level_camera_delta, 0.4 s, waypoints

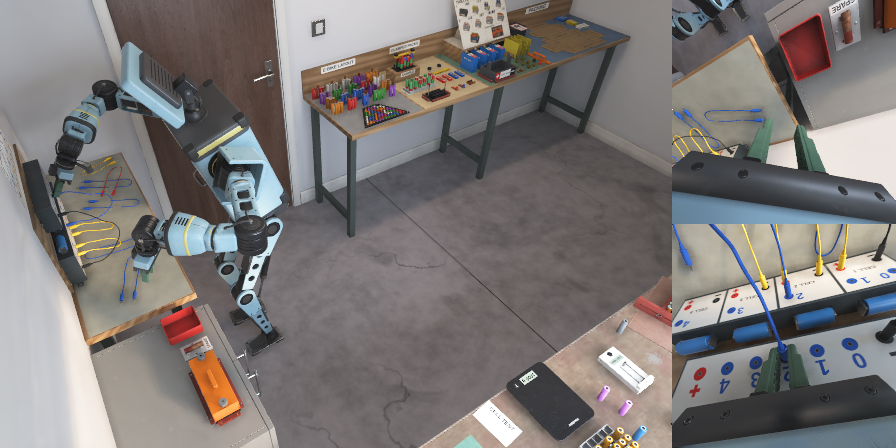R -1100 1189 1484, -48 83 -29, 53 0 -85, 12. L -630 1199 1068, -26 97 3, -11 0 -99, 30. Base. Camera 1432, -1 68 73, 100 2 0

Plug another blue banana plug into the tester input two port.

R499500500500500500511 L500500500 B500500500
